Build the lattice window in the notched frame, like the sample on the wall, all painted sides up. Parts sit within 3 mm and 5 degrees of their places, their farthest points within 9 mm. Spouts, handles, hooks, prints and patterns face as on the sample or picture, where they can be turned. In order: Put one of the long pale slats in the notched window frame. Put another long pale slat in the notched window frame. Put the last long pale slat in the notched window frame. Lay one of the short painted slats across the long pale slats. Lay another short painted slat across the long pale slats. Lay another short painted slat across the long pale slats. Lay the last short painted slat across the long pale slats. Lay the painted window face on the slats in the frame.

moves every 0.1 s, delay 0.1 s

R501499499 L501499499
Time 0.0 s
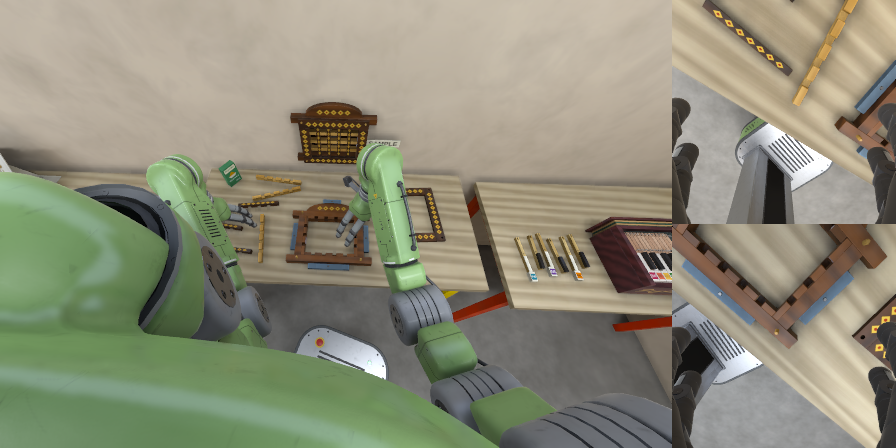C561 R519660338494600500572504569126t518426647i518574647m482574647r482426647e541626269 L421660330501600504585497553126t518574647i518426647m482426647r482574647e457620264

hold
Re500499501 Le498509503
Re500498500 Le498514504
R500500498
hold
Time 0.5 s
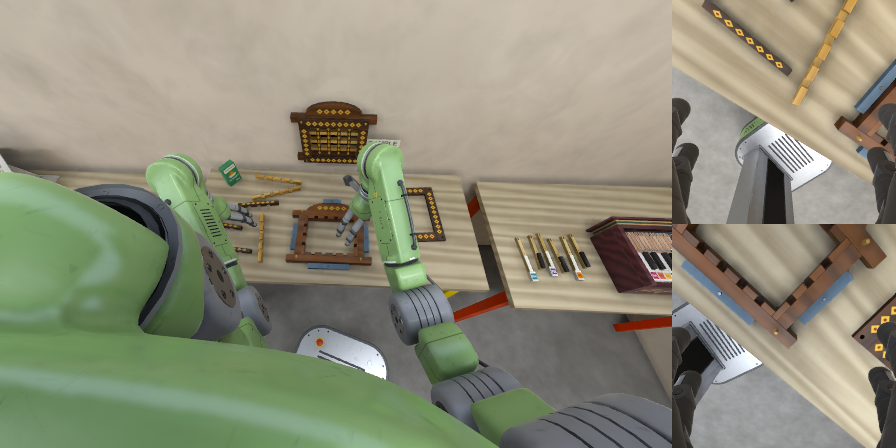C561 R519659338494600500572504569126t518426647i518574647m482574647r482426647e541625269 L421659330501600504585497553126t518574647i518426647m482426647r482574647e457622265

hold
hold
B502501503
B506503513
B513507527
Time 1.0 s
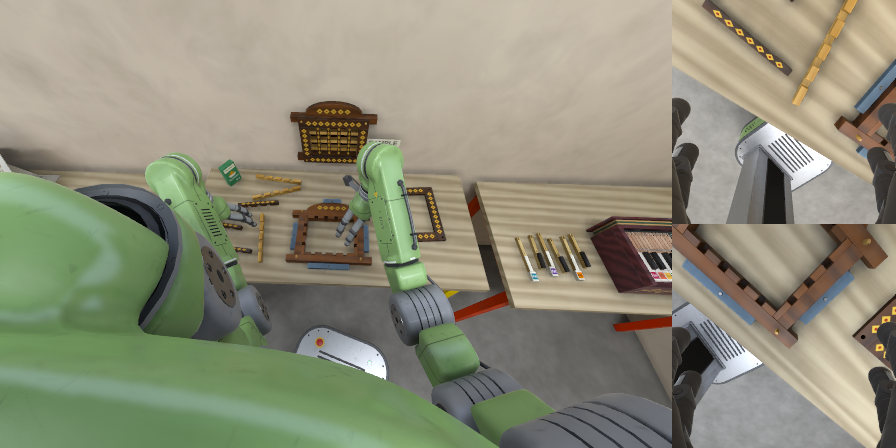C561 R519659338494600500572504569126t518426647i518574647m482574647r482426647e541625269 L421659330501600504585497553126t518574647i518426647m482426647r482574647e457622265

B520512542
B527516554
B532519565
B535521572
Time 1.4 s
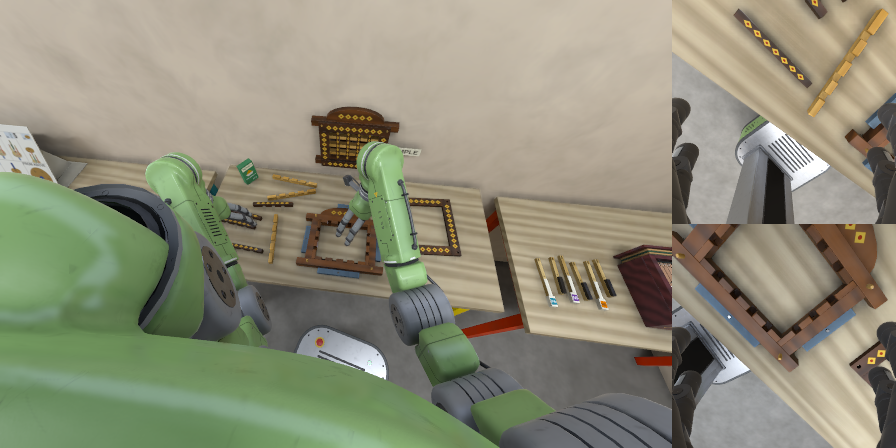C561 R519659339494600501572504569126t518426647i518574647m482574647r482426647e540625273 L421659331501600504585497553126t518574647i518426647m482426647r482574647e455622267

B537523577
L499499498 B537523579
B537523578
B535522574
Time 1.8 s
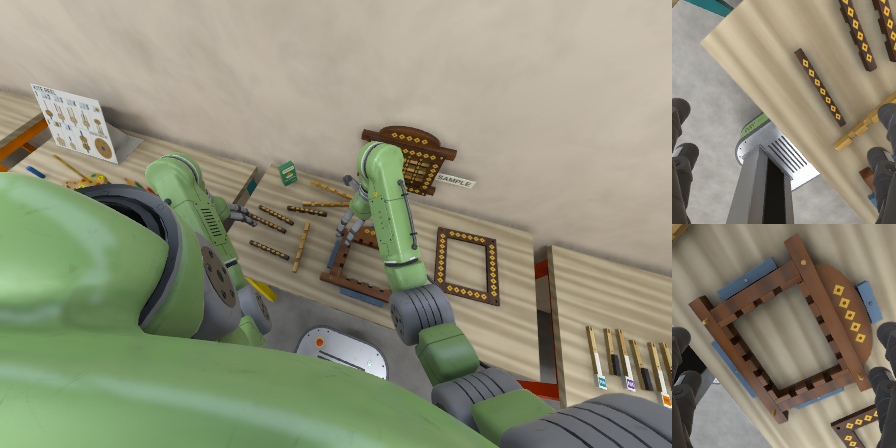C561 R519659338494600500572504569126t518426647i518574647m482574647r482426647e541625268 L421659330501600504585497553126t518574647i518426647m482426647r482574647e456622264

B532520567
B527516557
B521512545
B515508532
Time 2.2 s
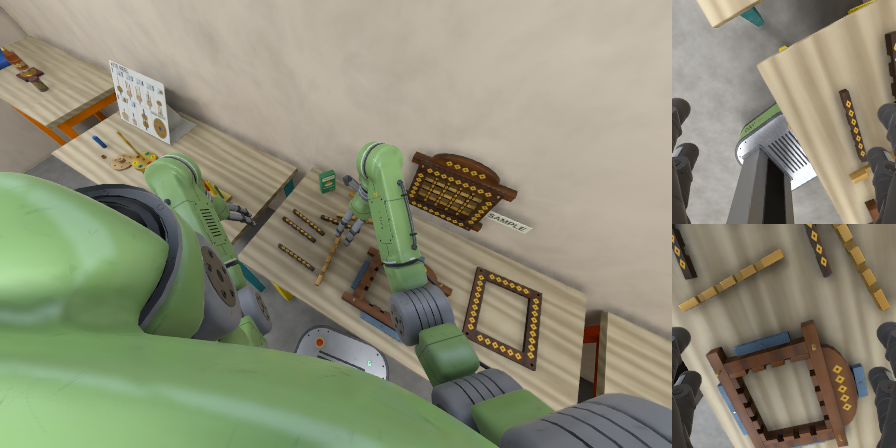C561 R519659337495600500572504569126t518426647i518574647m482574647r482426647e542625267 L421659329501600504585497553126t518574647i518426647m482426647r482574647e457622263

B508504517
hold
hold
hold
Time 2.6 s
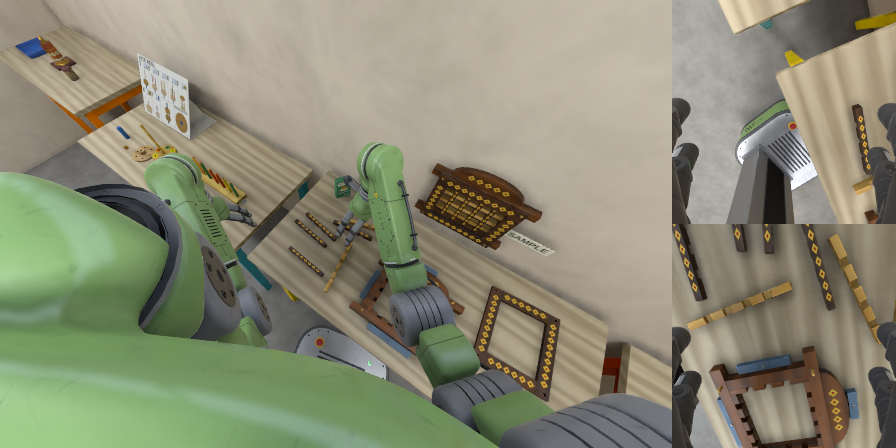C561 R519659338495600500572504569126t518426647i518574647m482574647r482426647e542625268 L421659330501600504585497553126t518574647i518426647m482426647r482574647e457622264

hold
hold
hold
hold
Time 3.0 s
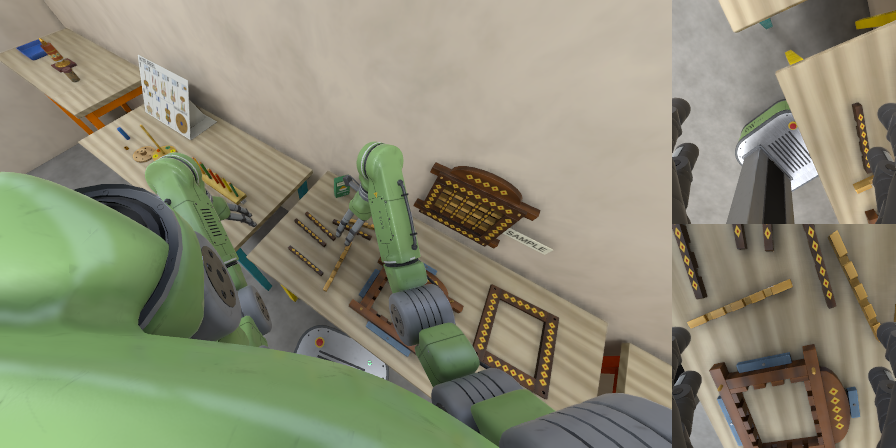C561 R519659338494600500572504569126t518426647i518574647m482574647r482426647e541625269 L421659330501600504585497553126t518574647i518426647m482426647r482574647e457622265

hold
R502500497500499499500 L502500498t500499500i500501500m500501500r500499500
R507508495500496495500t500506500i500494500m500494500r500506500 L506508502499504502500t500494500i500506500m500506500r500494500
R513517493500492490500t500512500i500489500m500489500r500511500 L510517506498508505500t500488500i500512500m500512500r500488500
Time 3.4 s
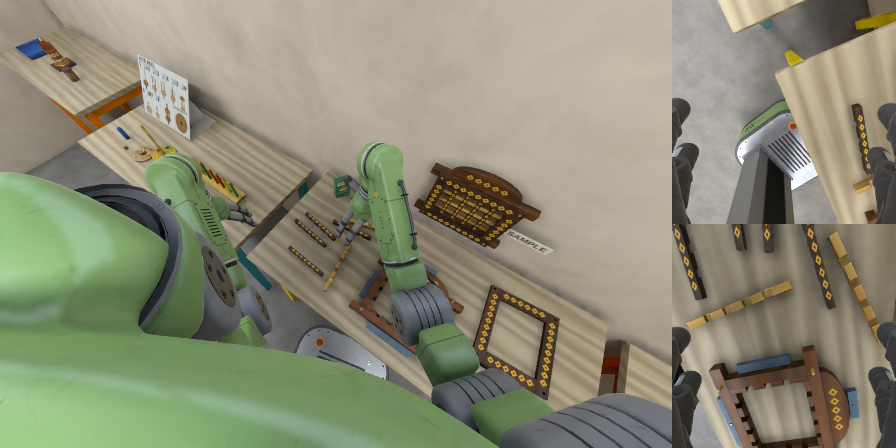C561 R519659338496600500572503570126t518426647i518573647m482573647r482427647e541625268 L421660330501600504585497552126t518573647i518427647m482427647r482573647e457623265

R518524491500488485500t500511500i500489500m500489500r500511500 L514524510498511507500t500489500i500511500m500511500r500489500e504510498
R523524490500485482500t500509499i500490499m500490499r500510499 L517527511499512509500t500491500i500511500m500511500r500489500e504509496
R525523489499483480500t500506500i500489500m500489500r500511500e499505491 L519530513500513511500t500494500i500511500m500511500r500489500e505513495
R527520489498482480500t500505500i500489500m500489500r500511500e499508485 L519532515501515512500t500495500i500511500m500511500r500489500e503509496
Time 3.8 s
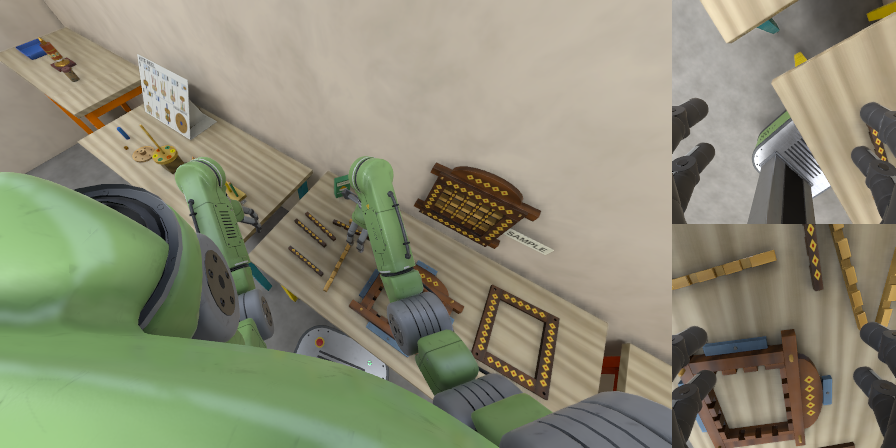C561 R528668335517599501557489581102t518441647i518559647m482559647r482441647e541628263 L427669335491600501592508539102t518559647i518442647m482442647r482558647e458627263

R527517491498482480500t500505500i500488500m500488500r500512500 L519531517503515512500t500495500i500511500m500511500r500489500
R527514492498482480500t500507500i500489500m500489500r500511500 L519530518505515512500t500493500i500511500m500511500r500489500
R526509494498482479500t500508500i500489500m500489500r500511500 L518527520508514512500t500492500i500511500m500511500r500489500
R526506495497482480500t500508500i500488500m500488500r500512500 L518525521510514512500t500492500i500511500m500511500r500489500
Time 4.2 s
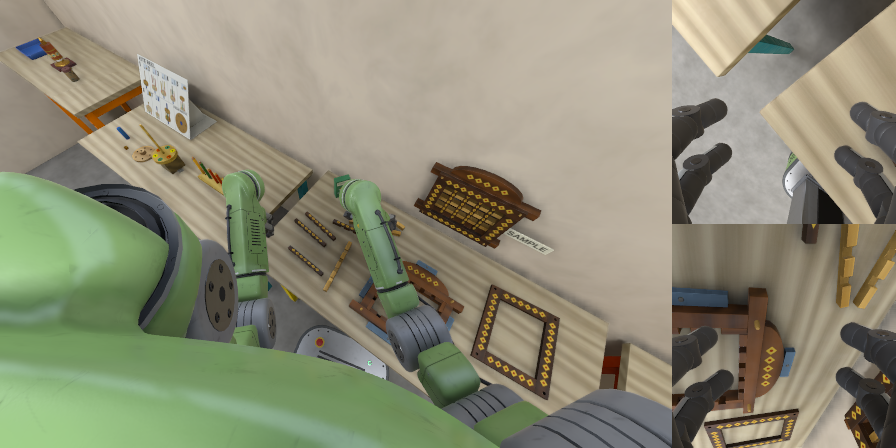C561 R539675332543590506530479593080t518448647i518545647m482545647r482455647e541632257 L433682343474596508595524519080t518551647i518455647m482455647r482545647e459632261

R525502497497482480500t500509500i500488500m500488500r500512500e501503492 L517522522511514511500t500491500i500512500m500512500r500488500e501518490
R524500499496482480500t500509500i500488500m500488500r500512500e502505486 L518519522512513510500t500491500i500512500m500512500r500488500e500512494
R522497500496482480500t500509500i500488500m500488500r500512500 L518515523514512508500t500492500i500512500m500512500r500488500
R521493501496482480500t500511500i500487500m500487500r500513500 L519512523515512507500t500489500i500513500m500513500r500487500
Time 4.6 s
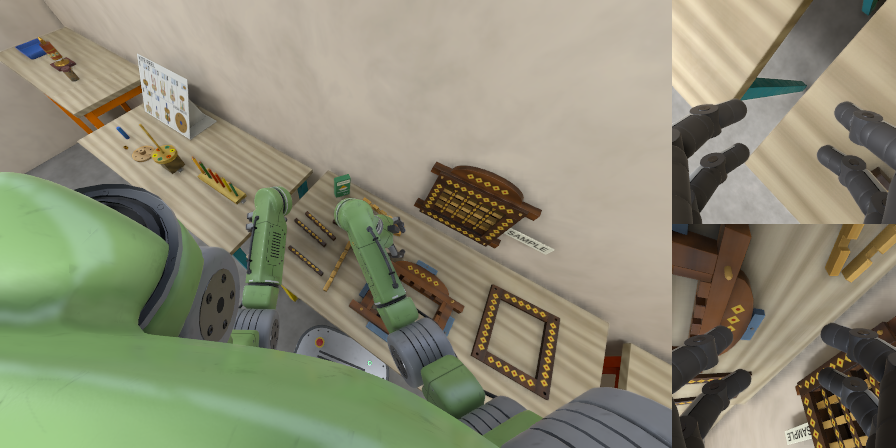C561 R549675332561577515503479598058t518458647i518532647m482532647r482468647e541632253 L439690352464590524593535507058t518542647i518468647m482468647r482532647e460635259

R519491503496482480500t500512500i500494500m500494500r500506500 L519509523516512506500t500488500i500506500m500506500r500494500
R518489504495483480500t500512500i500495500m500495500r500505500 L519506523517512505500t500487500i500506500m500506500r500494500
R516487506495483479500t500509500i500499500m500499500r500501500 L520502523517512504500t500491499i500502499m500502499r500498499
R514484507494483479500t500507498i500486496m500486496r500514496 L521500522517512503500t500493498i500514496m500514496r500486496
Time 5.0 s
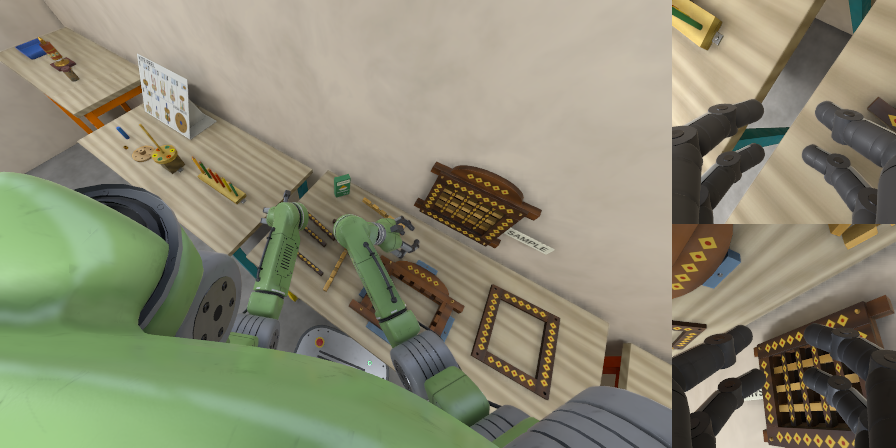C561 R558670335577557530470490595031t518474647i518521647m482521647r482479647e543635246 L448694364462577551590544500031t518525647i518479647m482479647r482521647e459639256

R512482508494484479500t500502500i500498500m500498500r500502500 L522497521517512502500t500497500i500501500m500501500r500499500
R510479510494484479500t500504499i500496499m500496499r500504499 L523495520518512500500t500496499i500504499m500504499r500496499
R508479511494484479500t500512497i500487495m500487495r500513495 L524492519517512499500t500488497i500513495m500513495r500487495
R506477512494484478500t500502501i500504501m500504501r500496501 L524491517517512499500t500499501i500496501m500496501r500504501
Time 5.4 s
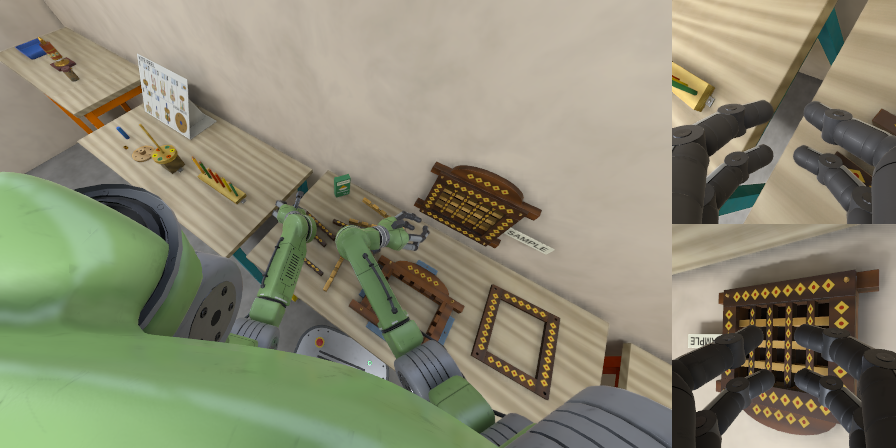C561 R562663339582539543451508587021t518479646i518516646m482516646r482484646e545636243 L456693372469564570588547496021t518520646i518484646m482484646r482516646e458640254

R504476512494485478500 L525489516517512498500
R503474513494486478500t500495502 L526488514516513498500t500505502i500490503m500490503r500510503
R501473514494486478500 L527487512515514497500
R499472515494486477500 L529486510514515497500
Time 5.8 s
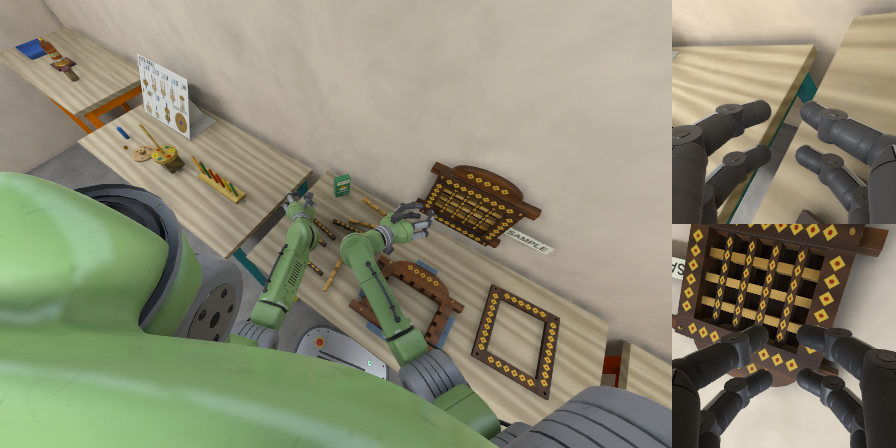C561 R564653345580518558440532573021t518481647i518518646m482518646r482482646e547637239 L466689380483546587588547492021t518519647i518482646m482482646r482518646e458642253

R497471516495486477500 L530486508514515496500
R497471516495487477500 L531486506513515496500
R495470516494488477500 L532487504512516496500
R494470516494488476500 L534487502510517496500
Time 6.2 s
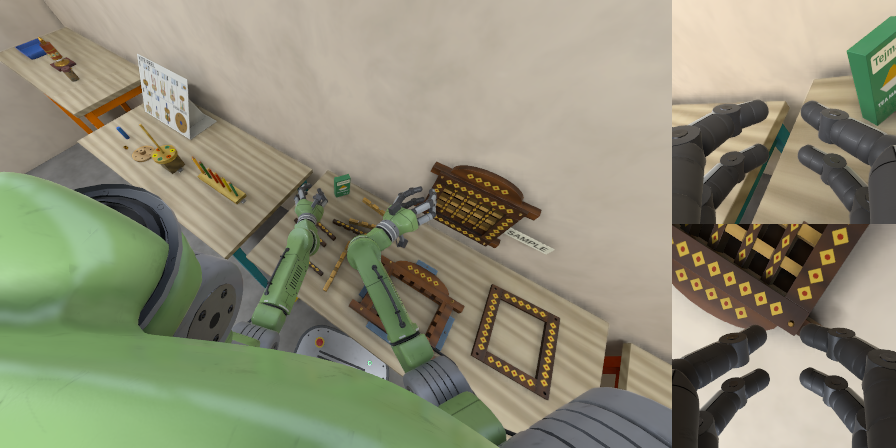C561 R562640353568497573443559556023t518481647i518519647m482519647r482481647e549637236 L481682385507527596587545481022t518519647i518481646m482481646r482519646e458644253

R493469517495488475500 L534489500509518496500
R493470516495489475500 L535490498508519496500
R492470516495490476500 L535492496506520497500
R492470516495490476500 L535494494505520498500
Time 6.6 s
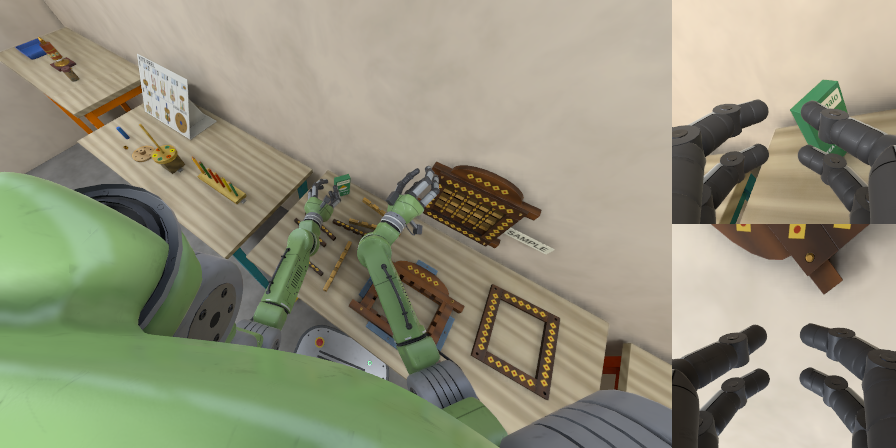C561 R559629360554483582457578545023t518481647i518519647m482519647r482481647e550637235 L494678385529516594584544467023t518519647i518481646m482481646r482519646e458645254

R491471515495490475500 L535497492503520499500
R491474514495490475500 L534499490502520499500
R491475514495490475500 L533501489500520500500
R492477513495490475500 L532504488498520501500
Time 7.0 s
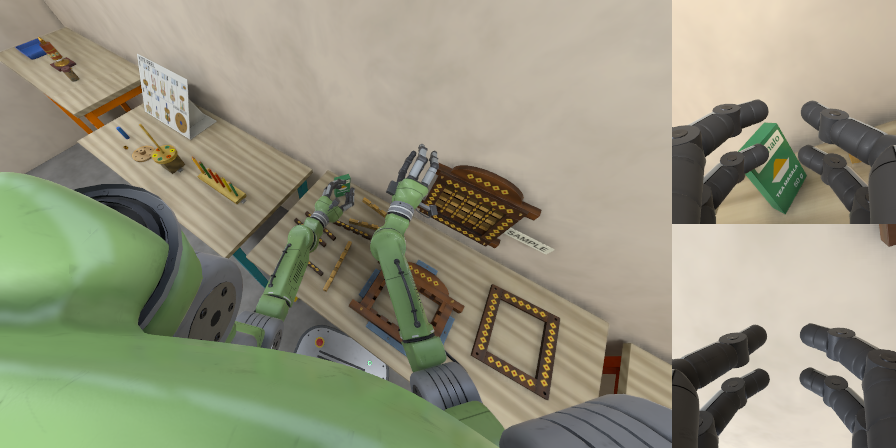C561 R554616367532473591485593533023t518481647i518519647m482519647r482481647e551635235 L511677382557511582571544445023t518519647i518481646m482481646r482519646e460644260

R492479511496490475500 L530507487496520502500
R492482509496491475500 L528508487496520503500
R492484508496491475500 L525510487495519505500
R492487506495491475500 L523511486494519506500
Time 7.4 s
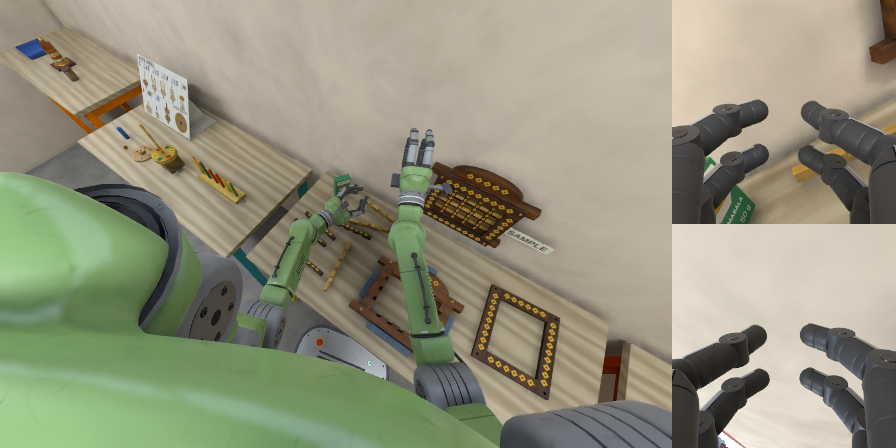C561 R550608372510470595515595528023t518481647i518519647m482519647r482481647e552634237 L524680376576516563552543426023t518519647i518481646m482481646r482519646e461643267

R493491504495491475500 L521512486492518507500
R494494502495491474500 L519513486492517508500
R495498501495491474500 L516514487491516509500
R496501500494490475500 L514514488491515510500
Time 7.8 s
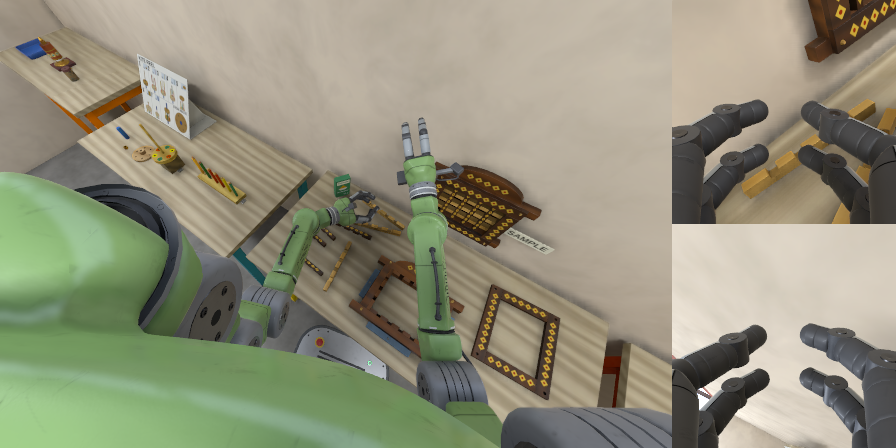C561 R547605374489477597545586526023t518481647i518519647m482519647r482481647e553635238 L533686370587530540528538412023t518519647i518481646m482481646r482519646e463641275

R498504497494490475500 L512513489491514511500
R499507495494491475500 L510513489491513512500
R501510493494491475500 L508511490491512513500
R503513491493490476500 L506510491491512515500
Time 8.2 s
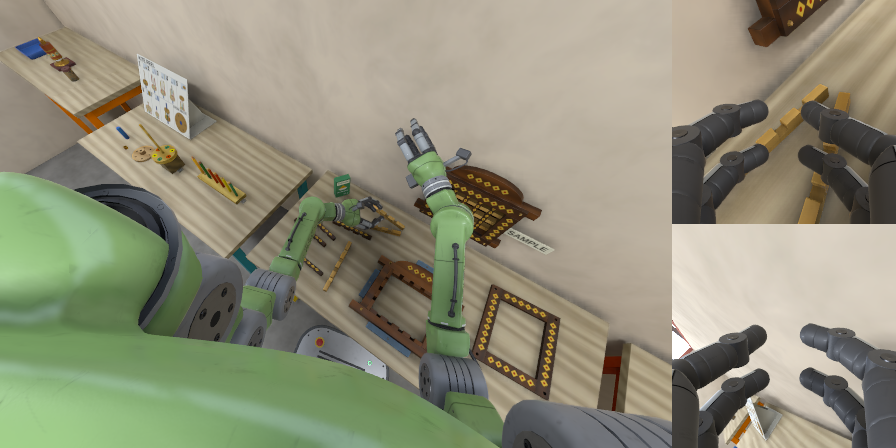C561 R545608373471491595569567527023t518481647i518519647m482519647r482481647e554635240 L537692365586547519506528404023t518519647i518481646m482481646r482519646e466638283

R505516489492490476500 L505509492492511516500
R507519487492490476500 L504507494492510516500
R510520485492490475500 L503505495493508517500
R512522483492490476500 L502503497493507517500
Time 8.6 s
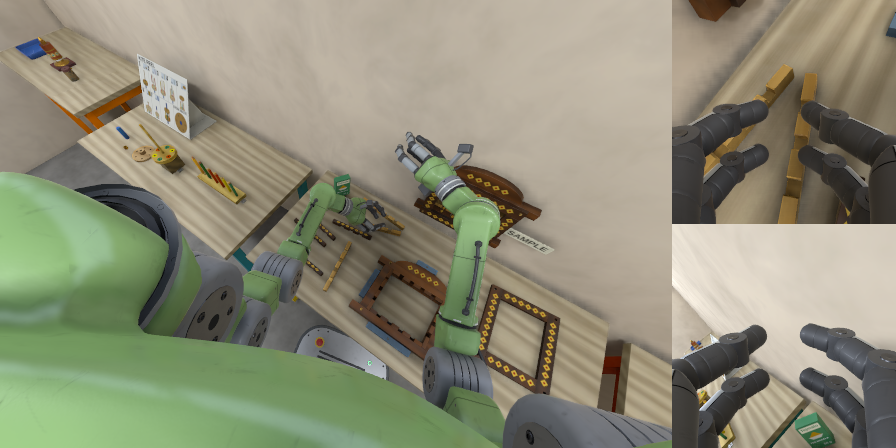C561 R547614369459510591583547532023t518481647i518519647m482519647r482481647e556634242 L539697362577563502488517402023t518519647i518481646m482481646r482519646e469634290

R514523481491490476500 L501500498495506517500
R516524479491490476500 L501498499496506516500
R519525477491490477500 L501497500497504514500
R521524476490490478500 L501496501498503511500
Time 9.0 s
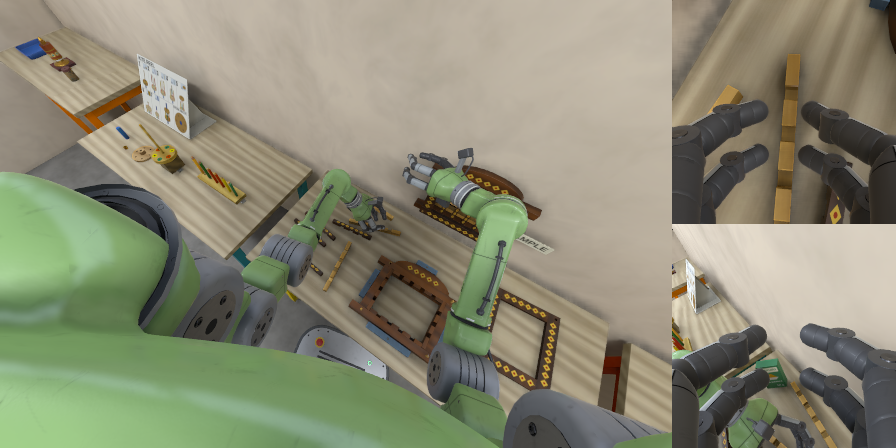C561 R554626361455537581589517541023t518481647i518519647m482519647r482481647e558632243 L539698361558581489476504403023t518519647i518481646m482481646r482519646e475627299

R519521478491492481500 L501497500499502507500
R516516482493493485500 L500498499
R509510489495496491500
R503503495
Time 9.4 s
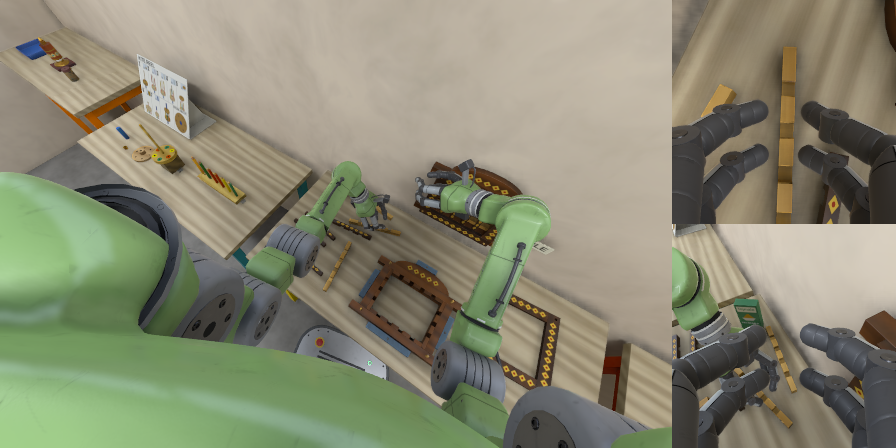C561 R562635353458556572586501550023t518481647i518519647m482519647r482481647e560631243 L539697361551585486474500404023t518519647i518481646m482481646r482519646e477626301

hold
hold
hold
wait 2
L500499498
